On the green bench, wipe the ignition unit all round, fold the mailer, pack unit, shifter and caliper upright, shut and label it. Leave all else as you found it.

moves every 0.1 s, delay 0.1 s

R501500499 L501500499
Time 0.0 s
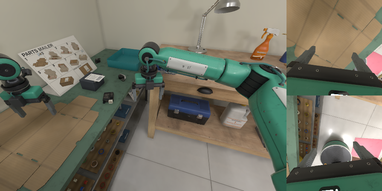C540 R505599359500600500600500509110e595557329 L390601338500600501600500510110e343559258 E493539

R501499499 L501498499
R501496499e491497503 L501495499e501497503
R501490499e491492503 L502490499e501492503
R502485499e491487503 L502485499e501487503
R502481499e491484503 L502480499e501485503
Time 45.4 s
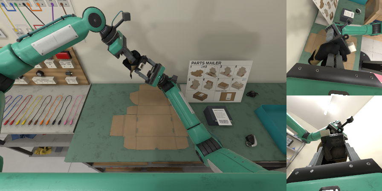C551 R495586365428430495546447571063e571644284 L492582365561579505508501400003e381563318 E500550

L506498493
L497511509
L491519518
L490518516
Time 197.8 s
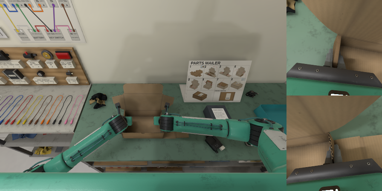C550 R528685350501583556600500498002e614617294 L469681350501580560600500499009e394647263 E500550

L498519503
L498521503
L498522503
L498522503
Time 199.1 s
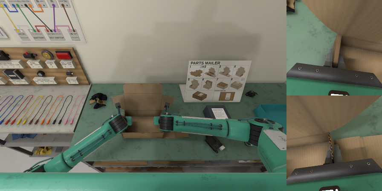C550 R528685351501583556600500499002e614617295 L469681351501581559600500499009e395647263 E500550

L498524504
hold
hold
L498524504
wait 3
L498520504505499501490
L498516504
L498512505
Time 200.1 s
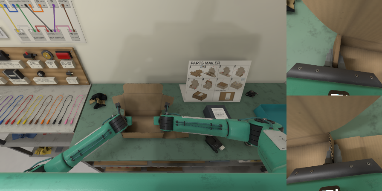C550 R528685350501583556600500499002e614617295 L469681350501581559600500499009e395647263 E500550

L499508505
L499504506
L499501506
L499500506
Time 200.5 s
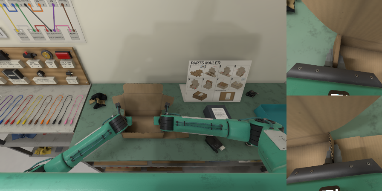C550 R528685350501583556600500499002e614617294 L469681350501581559600500499009e395647262 E500550

hold
hold
L499500505
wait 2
L499502505505498501505
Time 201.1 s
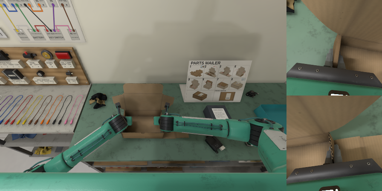C550 R528685350501583556600500498002e614617294 L469681350501581559600500498009e395647262 E500550

L499504505
L499508505
L498511505
L498514505
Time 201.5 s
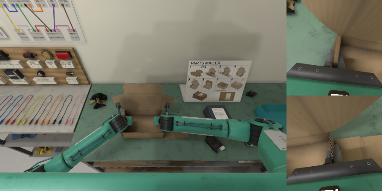C550 R528685350501583556600500498002e614617294 L469681350501581559600500498009e395647263 E500550

L498517505
L498520505
L498521505
L498522505
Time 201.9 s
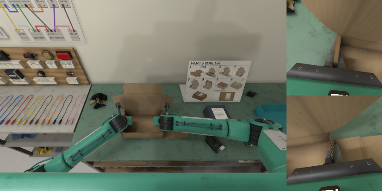C550 R528685351501583556600500498002e614617295 L469681351501581559600500498009e395648263 E500550

R498516498
hold
hold
hold
hold
hold
hold
L498523505
L498524505
L498525505
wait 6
L498523504504498501490
L498519504
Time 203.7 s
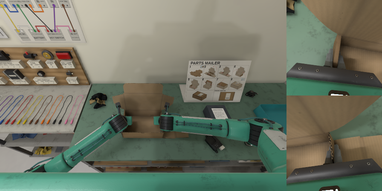C550 R528685351501583556600500498002e614617295 L469681351501581559600500498009e395648264 E500550

L498516504
L498514504
hold
hold
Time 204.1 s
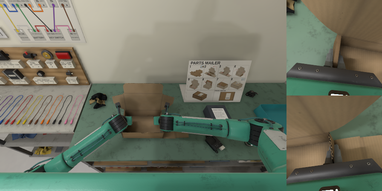C550 R528685350501583556600500498002e614617295 L469681351501581559600500498009e395648263 E500550

L497511504
L496508503
L495505503
L494502502
L494501502
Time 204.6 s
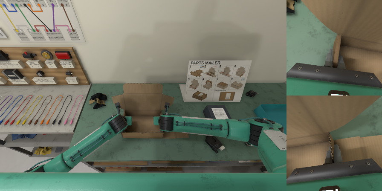C550 R527685350501583556600500499002e614617294 L468681350501581559600500498009e394647262 E500550

R499515498 L494500502
L494499502
hold
hold
hold
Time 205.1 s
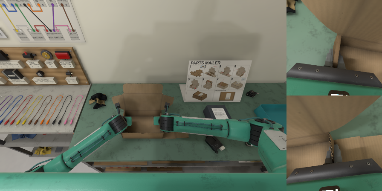C550 R527685349500583556600501499002e614617294 L468680349500581559600500499009e394648261 E500550

L494502503504499500506
L494505503503499500500
L493508502502499500500
L493512502501499500500
L492516501500499501500
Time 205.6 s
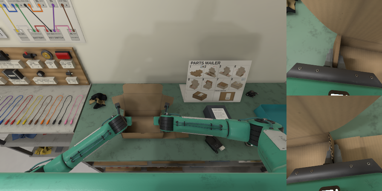C550 R527685350500583556600500499002e613617294 L468681350501581559600500499009e394648261 E500550

L492519501499499501500
L492522500498499501500
L492524500
L492524501
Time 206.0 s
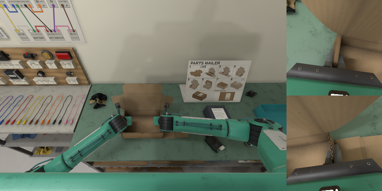C550 R527685350500583556600500499002e613617295 L468681350501582558600500499009e395648262 E500550

L492524501
R499515498
L492524502
hold
hold
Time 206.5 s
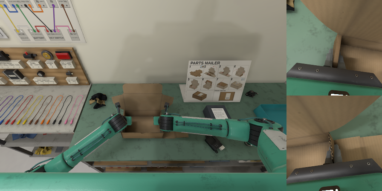C550 R527685350500583556600500499002e613617295 L468681350501583556600500499009e395648263 E500550

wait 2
L492523502502499501509
hold
L493523503
hold
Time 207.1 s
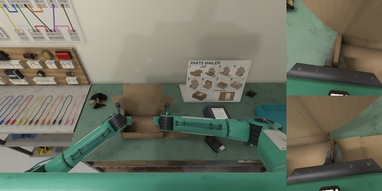C550 R527685350500583556600500499002e613617295 L468682350501584555600500499009e395648263 E500550

hold
hold
L494523503
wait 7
L494518503505499501490
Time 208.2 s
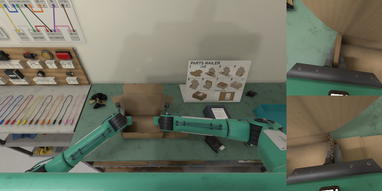C550 R527685350500583556600500499002e614617295 L468682350501584554600500499009e395648263 E500550

L494514503
L494509502
L495505502
L495501502
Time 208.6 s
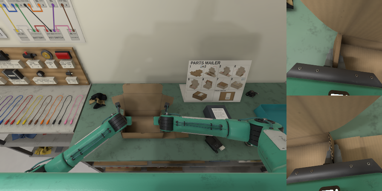C550 R527685349500583556600500499002e614617294 L468682349501584554600500499009e395648262 E500550

L495498501505499501510
hold
L496500502505499500503
hold
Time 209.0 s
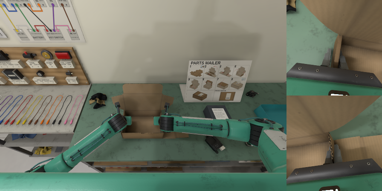C550 R527685349500583556600500499002e614617294 L468680349500582557600500500018e395648261 E500550

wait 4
L497503500
hold
L496503500
L496502500
hold
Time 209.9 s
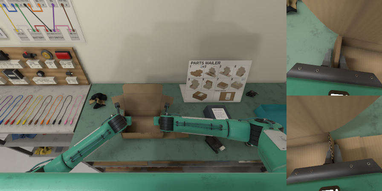C550 R527685349500582557600500499002e614617294 L467680349500582558600500500018e395648261 E500550

L496502500
L496502500
hold
L496502500
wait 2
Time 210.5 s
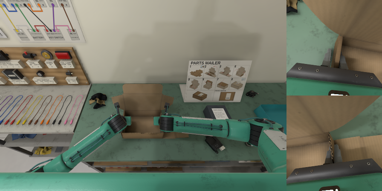C550 R527685349500582557600500499002e614617294 L467680349500581558600500500018e395648261 E500550

hold
L496505500
L496508500
L496511500
L496513499
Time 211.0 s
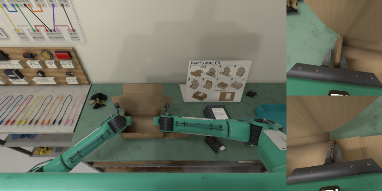C550 R527685350500582557600500499002e614617294 L467681349500581558600500500018e395648261 E500550

L495515500
L495517500500500501500
L494519500
L494521500
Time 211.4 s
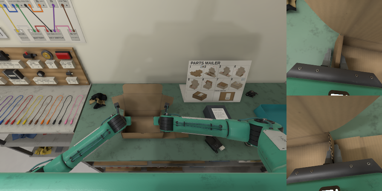C550 R527685350500582557600500499002e614617294 L467682349501583556600499500018e395648261 E500550

L494521501
L494522501
hold
L494522502
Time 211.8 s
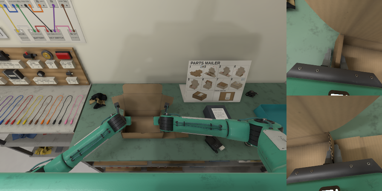C550 R527685350500582557600500499002e613617295 L467682349501584555600499500018e395648262 E500550

L494522502
L494522502
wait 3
L494520502
L494517503
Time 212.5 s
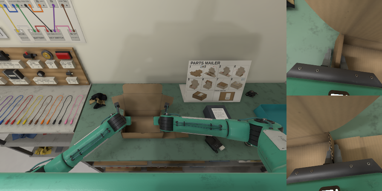C550 R527685350500582557600500499002e614617294 L467682349501584554600499500018e395648262 E500550

L493516503506500503500
L493514503
L493514502505499503497
L494514502505499503497
hold
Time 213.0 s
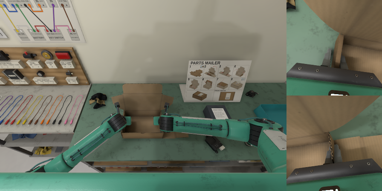C550 R527685350500582557600500499002e614617294 L467682349500584554600501499017e395648262 E500550

L493514502
L493514502505499503500
hold
L493514502505499503500
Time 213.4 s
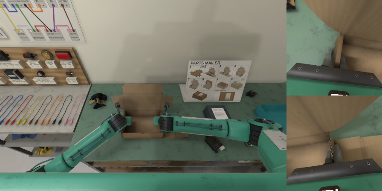C550 R527685350500582557600500499002e614617294 L467682349499584555600502499016e395648262 E500550

L492514502505499504500
hold
hold
hold
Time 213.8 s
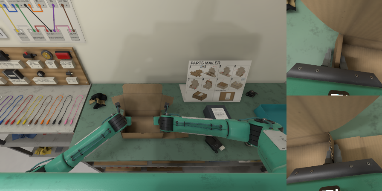C550 R527685350500582557600500499002e614617294 L467682349499584555600503498017e395648262 E500550

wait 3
L494510502505499502493
L495507502505499501491
L496505502505499500500
L494502503505499501490
